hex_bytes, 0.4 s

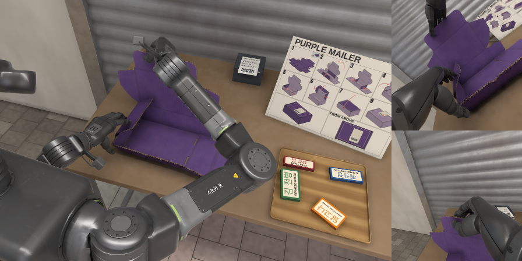R -146 572 832, -61 65 46, 38 -27 89, 0, tips 16 43 122, 20 55 125, 4 54 124, -12 52 121, -27 57 109. L -241 774 684, 25 86 45, -43 51 -75, 90, tips 15 5 125, 21 -103 125, 4 -98 126, -12 -99 122, -27 -95 107. Base. Camera 1651, 0 74 68, 100 -1 0

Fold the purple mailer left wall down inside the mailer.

8057D77F17E87FE7E2FF08008008008008008008008008008008008008008008008187EA87AAA27A878C79280D66C7FD7FC8E88167FF8737FB7FF84680080682780C800800800
